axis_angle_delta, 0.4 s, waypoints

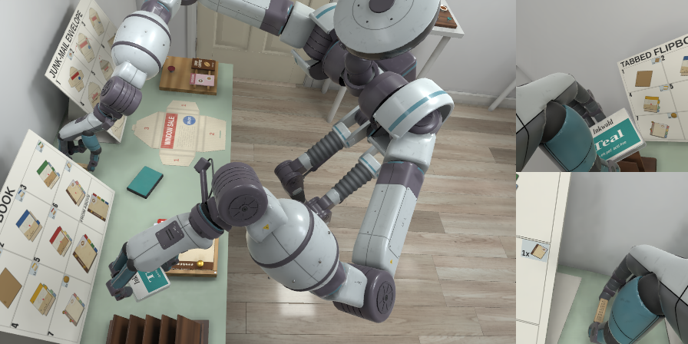R 920 -225 851, 22 30 -93, 81 -59 0, 20, tips 22 30 153, 23 84 154, 9 56 79. L 895 251 1084, 26 0 -96, -96 -4 -26, 63, tips 21 -15 153, 29 -97 155, 5 -98 154. Base. Camera 928 509 1773, -41 -42 -81, -84 52 15

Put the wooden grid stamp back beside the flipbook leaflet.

right position: -0.1 0.1 -2.7; rotation: -0.28 -0.89 -0.35 0.3; gripper: 0.4; thumb: 0.2 2.0 -0.5; index: 0.3 -2.0 -0.6; middle: 0.0 0.0 0.0
left position: 0.0 0.0 0.0; gripper: 4.8; thumb: 0.1 -2.0 -0.2; index: 0.0 1.3 -0.1; middle: 0.1 0.7 -0.1
base: 0.0 0.0 0.0
